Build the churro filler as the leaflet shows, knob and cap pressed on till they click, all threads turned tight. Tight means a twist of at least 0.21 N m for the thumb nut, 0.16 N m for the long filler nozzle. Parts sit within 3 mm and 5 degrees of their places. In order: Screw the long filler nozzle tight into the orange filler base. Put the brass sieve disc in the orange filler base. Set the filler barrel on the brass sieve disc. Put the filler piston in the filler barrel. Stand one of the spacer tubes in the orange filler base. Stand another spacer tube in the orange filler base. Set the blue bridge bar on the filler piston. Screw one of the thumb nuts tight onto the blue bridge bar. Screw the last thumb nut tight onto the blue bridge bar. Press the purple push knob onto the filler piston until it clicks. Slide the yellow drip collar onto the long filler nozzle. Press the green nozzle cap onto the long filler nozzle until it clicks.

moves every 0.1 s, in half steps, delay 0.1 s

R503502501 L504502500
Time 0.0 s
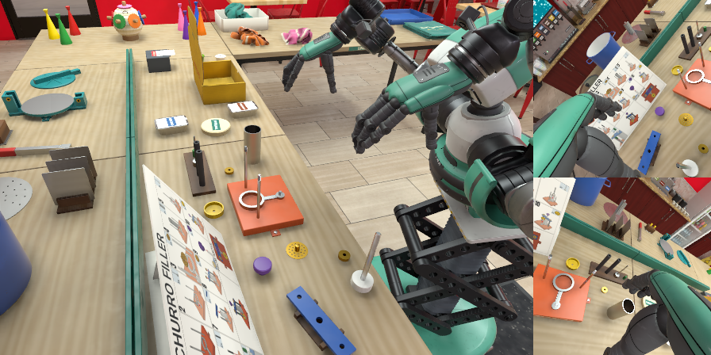C539 R530592458500600500400499505096t515488623i521606624m504606625r487607622l472604602e590577529 L553575366500600499600500497096t515512623i521394624m504394625r487393622l472396602e619585317

R506492499 L505492501e474496508
R509474499501500502500e488496486 L509474499501500502500e460492511
R511454498499500503500e491482484 L510458501e453482515
R509446499e493474481 L510448501499500503500e449474520
R506450499e496470481 L505450501e451472523
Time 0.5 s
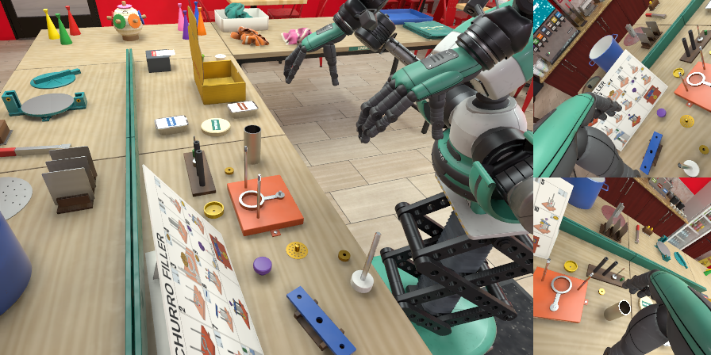C539 R531585458499600500400499505096t515488623i521606624m504606625r487607622l472604602e591574528 L554568366499600500600501497096t515512623i521394624m504394625r487393622l472396602e616584318

R502462499e494474482 L500460500500500500500e459476521
R497470499e495476484 L498468501501500497500e467476519
R497478499e495478487 L497476502e478476515
R500492500e493490488 L498490501e488482507
R503502501499500498500 L500502500
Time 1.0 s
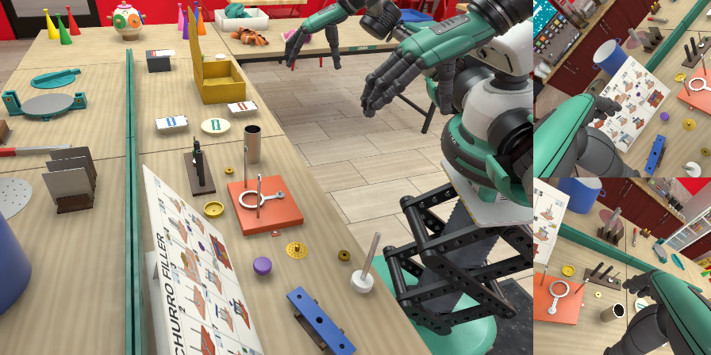C539 R530576458499600500400499505096t515488623i521606624m504606625r487607622l472604602e592565526 L554559366500600499600500497096t515512623i521394624m504394625r487393622l472396602e610577321

hold
R500502500500500500500
R502498499
hold
B503498505
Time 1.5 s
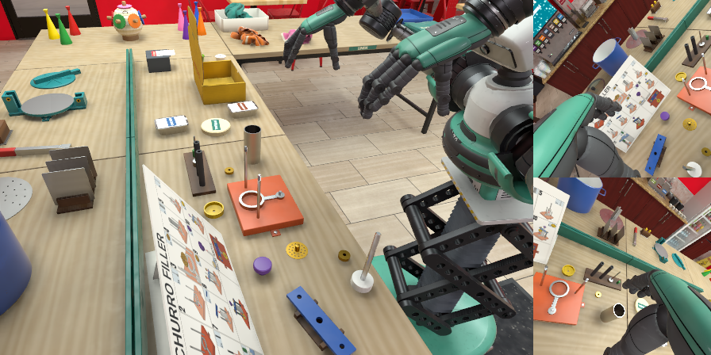C539 R530577458500600500400500505096t515488623i521606624m504606625r487607622l472604602e592565526 L553560366500600499600500497096t515512623i521394624m504394625r487393622l472396602e611576320

B509495514
L503500501 B517492526
B524489535
B529487544
B533485550
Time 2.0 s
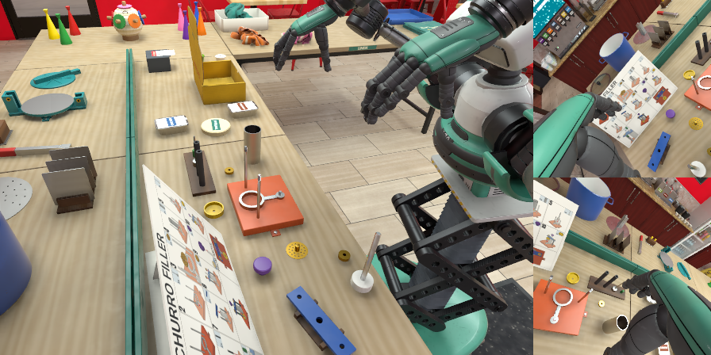C539 R522577451499600500400499497096t515488623i521606624m504606625r487607622l472604602e581565525 L552559362500600499600500505096t515512623i521394624m504394625r487393622l472396602e612576320

B536484553
B536484554
B535485552
B531486548
B527487541
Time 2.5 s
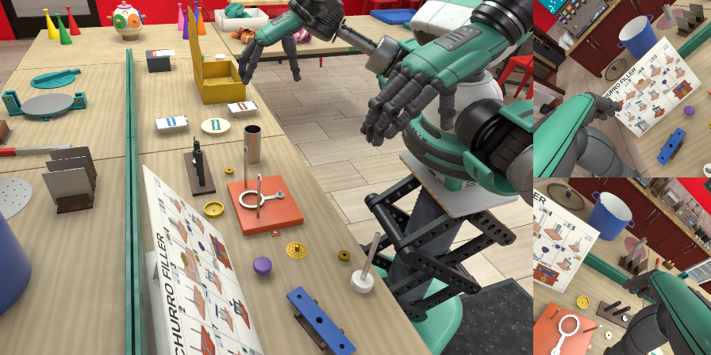C539 R503577432499600500402499478096t515488623i521606624m504606625r487607622l472604602e548565516 L549559350500600499597500523096t515512623i521394624m504394625r487393622l472396602e617576321

B521490532
B515493522
B507497511
hold
hold
